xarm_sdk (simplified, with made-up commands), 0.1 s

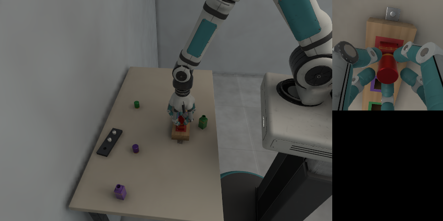R 458 17 95, 0 -1 -100, 82 -57 0, 36, tips 0 -26 147, 25 -8 147, 15 21 147, -15 21 147, -24 -8 147. Base. Camera 322 670 771, 22 -69 -68, -96 -29 -2
arm.set_servo_cartesian([458.5, 16.6, 94.9, 180.0, 0.4, 55.1])
arm.set_gripper_position(192)
arm.move_thumb(0.0, -25.8, 147.0)
arm.move_index(24.8, -7.7, 146.5)
arm.move_middle(15.3, 21.2, 146.6)
arm.move_ring(-14.9, 20.7, 146.8)
arm.move_little(-24.2, -8.1, 146.6)
base.move(0.0, 0.0, 0.0)

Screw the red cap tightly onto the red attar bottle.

arm.set_servo_cartesian([458.2, 16.9, 95.1, 180.1, 0.0, 80.6])
arm.set_gripper_position(193)
arm.move_thumb(0.0, -25.7, 147.0)
arm.move_index(25.2, -8.2, 146.9)
arm.move_middle(15.9, 21.4, 146.9)
arm.move_ring(-14.8, 20.6, 146.8)
arm.move_little(-23.9, -8.1, 146.6)
